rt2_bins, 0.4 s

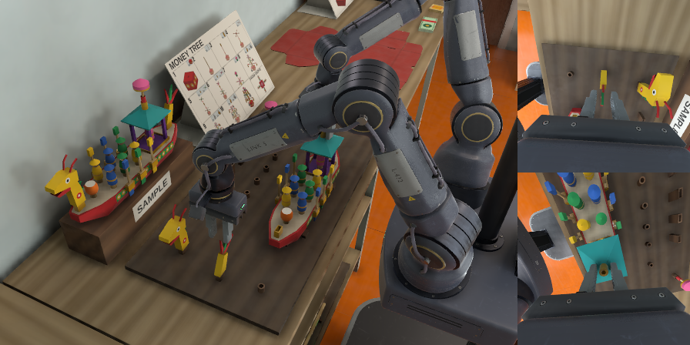R 405 -101 965, 0 0 -100, 98 -21 0, 25. L 487 301 929, 0 0 -100, 100 -1 0, 25. Base. Camera 81 943 1746, 33 -68 -65, -90 -44 0

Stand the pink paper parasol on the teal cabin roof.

0 141 118 147 128 128 110 179 128 128 128 128 128 128 196 128 128 128
